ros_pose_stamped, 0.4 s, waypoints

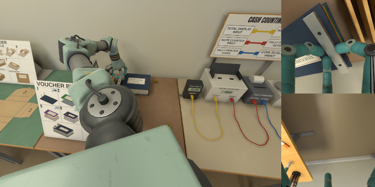R 245 -707 199, 0 0 -100, 90 44 0, 142, tips 0 -101 134, 88 51 134, -88 50 134. L 136 753 73, 13 -11 -99, -90 40 -16, 20, tips 0 23 133, 13 -9 131, -12 -9 131. Base. Head 72 47. Camera 47 76 643, 21 64 -74, 95 -32 0
right_pose: {position: {x: 0.2447, y: -0.7071, z: 0.1989}, orientation: {x: -0.528, y: -0.849, z: 0.002, w: 0.000}}
right_gripper: {position: 0.1421}
right_thumb: {thumb_x: 0.0000, thumb_y: -0.1008, thumb_z: 0.1335}
right_index: {index_x: 0.0878, index_y: 0.0506, index_z: 0.1342}
right_middle: {middle_x: -0.0876, middle_y: 0.0501, middle_z: 0.1343}
left_pose: {position: {x: 0.1357, y: 0.7532, z: 0.0734}, orientation: {x: -0.540, y: 0.838, z: -0.080, w: 0.025}}
left_gripper: {position: 0.0197}
left_thumb: {thumb_x: 0.0000, thumb_y: 0.0228, thumb_z: 0.1328}
left_index: {index_x: 0.0127, index_y: -0.0094, index_z: 0.1312}
left_middle: {middle_x: -0.0116, middle_y: -0.0094, middle_z: 0.1313}
base: {forward: 0.0000, left: 0.0000, turn_left: 0.000}
head: {pan: 1.248, tilt: 0.826}

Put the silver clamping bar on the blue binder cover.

right_pose: {position: {x: 0.2446, y: -0.7071, z: 0.1989}, orientation: {x: -0.528, y: -0.849, z: 0.001, w: 0.001}}
right_index: {index_x: 0.0871, index_y: 0.0498, index_z: 0.1340}
right_middle: {middle_x: -0.0876, middle_y: 0.0502, middle_z: 0.1342}
left_pose: {position: {x: 0.1365, y: 0.7534, z: 0.0685}, orientation: {x: -0.540, y: 0.838, z: -0.080, w: 0.025}}
left_gripper: {position: 0.0052}
left_thumb: {thumb_x: 0.0000, thumb_y: 0.0190, thumb_z: 0.1310}
left_index: {index_x: 0.0117, index_y: -0.0069, index_z: 0.1299}
left_middle: {middle_x: -0.0107, middle_y: -0.0068, middle_z: 0.1301}
head: {pan: 1.245, tilt: 0.825}
